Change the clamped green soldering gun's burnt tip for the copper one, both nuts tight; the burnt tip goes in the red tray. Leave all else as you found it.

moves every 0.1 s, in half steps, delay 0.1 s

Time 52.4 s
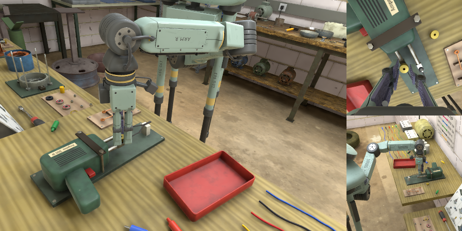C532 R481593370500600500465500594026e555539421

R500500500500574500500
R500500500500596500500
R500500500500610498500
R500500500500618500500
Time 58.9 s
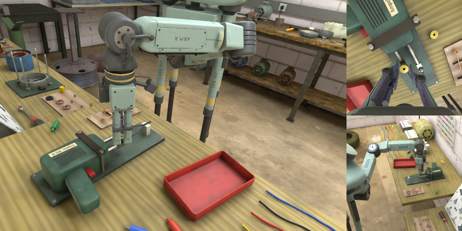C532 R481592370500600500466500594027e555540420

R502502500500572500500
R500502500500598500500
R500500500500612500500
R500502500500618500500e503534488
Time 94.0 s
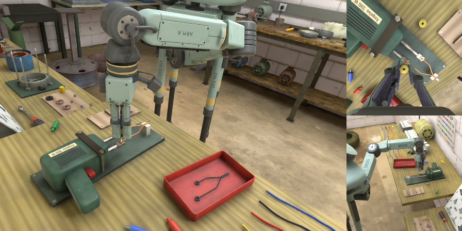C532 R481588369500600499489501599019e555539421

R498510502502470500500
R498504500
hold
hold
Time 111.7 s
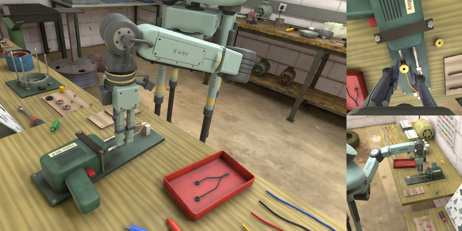C532 R481593370500600500444500583027e556556414

hold
hold
R500500500500464500500
R500500500500426500500
R500500498500402500500
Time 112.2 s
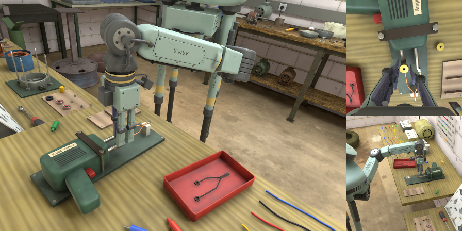C532 R481593370500600500423500564027e556554415

R500500498500390500500
R500500500500384500500
R500500500500384500500
R500500500500382500500
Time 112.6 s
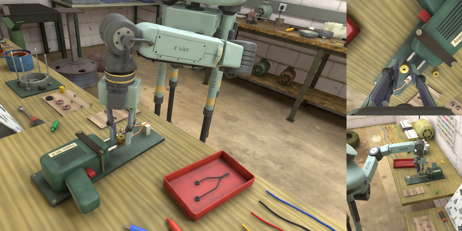C532 R481593370500600500401500485027e556550416

R500500500500380500500
R500500500500380500500
R500500500500382500500
R500500498500384500500
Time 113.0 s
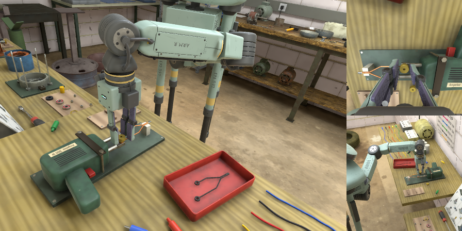C532 R481593370500600500451500413027e556545418

R500498498498382502500e502492504
R500498500498380500500
R502500502500382500500e502506498
R500500500500382500500
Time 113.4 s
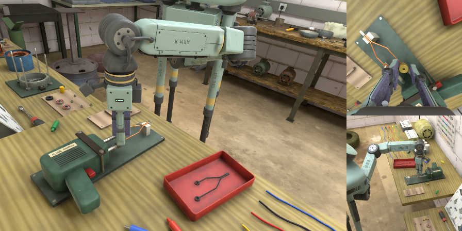C532 R481593369500600499536499407027e556543419

R500502500500380502500e502508498
R500500500500382500500e502504500
R502500500500382500500e500498502
R500500500500382500500e500500500
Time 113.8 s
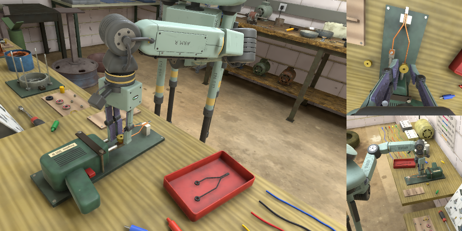C532 R481593369500600500596500471027e556543419

R500500502500382500500
R500500502500380500500e502504498
R500500500500382500500
R500502500500380502500e500500500
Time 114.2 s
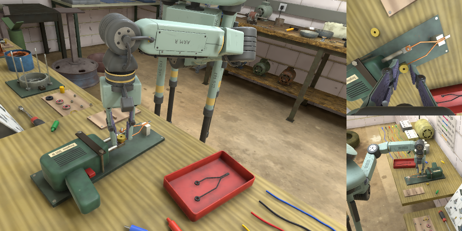C532 R481593370500600500583500556027e556543419

R500498500500382500500e502504500
R500500500500382500500
R500500500500386500500
R500500502500396500500
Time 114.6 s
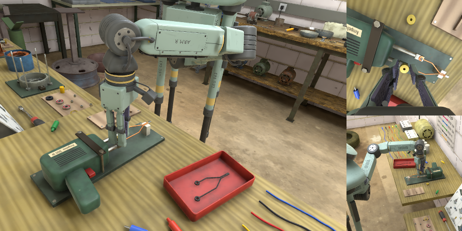C532 R481593370500600500509500600027e556541420

R500500500500414500485
R500500498500446500500
hold
R500500500500526500500
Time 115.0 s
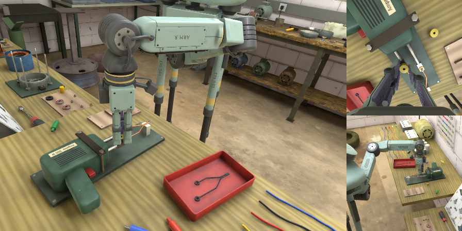C532 R481593370500600500467500594020e555537422

R500500500500568500500e507526489
R500500500500596500500
R500500500500610500500
R500500500500616500500
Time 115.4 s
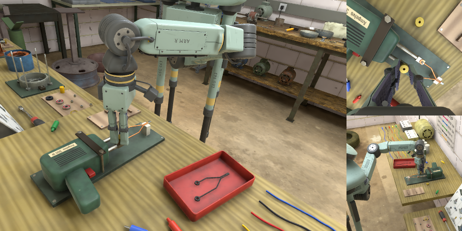C532 R481593370500600500532500595019e556543419

R500500500500618500500
R500500500500618500500
R500500500500618500500
R500500500500618500500
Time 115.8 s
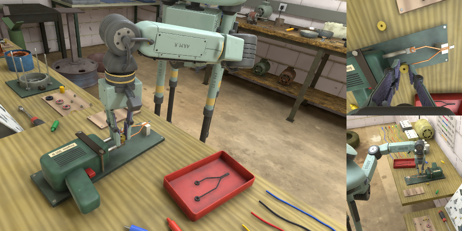C532 R481593370500600499594500535019e556548417

R500500500500618500500
R500500500500618500500
R502500500500618500500
R502500500500618500500e498502498
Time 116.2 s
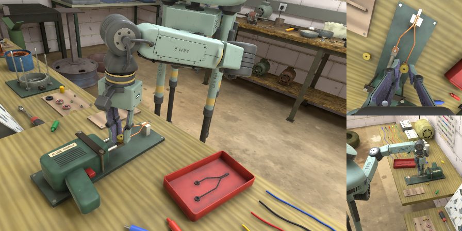C532 R481593369500600499586500449019e556553415

R502500500500618498500
R502500500500616498500
R502500500500616500500e500494502
R502500500500618500500
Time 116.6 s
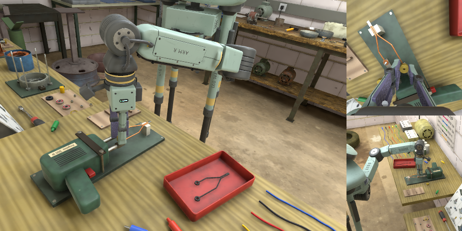C532 R481593370499600500515500401019e556553415

R502500500500620498500
R502500500500618498500e500500500
R502500500500620498500e500486504
R502500500500618498500
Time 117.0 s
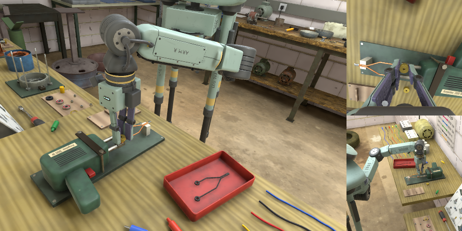C532 R481593370500600500431500428019e556553415

R502500500500616500500e500506498
R502500500500618500500e498490502
R502500500500618498500
R500500500500620498500
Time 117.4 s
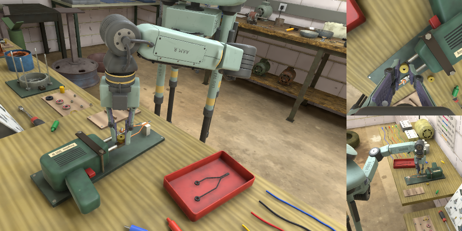C532 R481593370500600500400500507019e556553415

R500500500500618500500
R500500500500604500500
R500500500498584500500
R500500500498554500500
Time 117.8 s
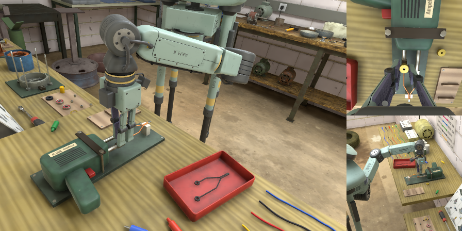C532 R481593370500600500434500575019e556557414

R500500498500524500510
R500500498500510500507
R500500500
hold
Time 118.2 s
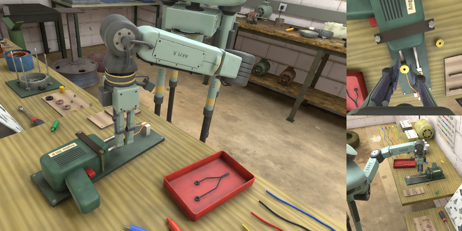C532 R481593370500600500444500583026e556558414

hold
hold
R500500500500464500500
R500500500500426500500
R500500500500402500500
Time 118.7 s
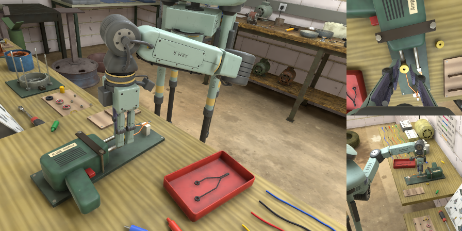C532 R481593370500600500430500571026e556556414

R500500500500388500500
R500500500500384500500
R500500500500380500500
R500500500500380500500
